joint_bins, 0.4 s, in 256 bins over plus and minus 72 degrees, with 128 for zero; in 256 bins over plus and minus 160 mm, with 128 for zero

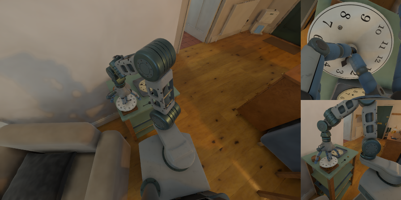R joints -15 -27 8 124 0 48 46, 451 248 94, 0 0 -100, 100 -8 0, 3, tips 0 -12 156, 98 0 156, 0 9 156, -98 0 156. Torso joints 503. Base. Camera 10 151 713, 55 -10 -83, -17 -98 0

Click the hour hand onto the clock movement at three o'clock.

128 128 127 128 128 129 128 0 128 123 130 134 128 125 128 134 131 123 128 126 128 128 128 128
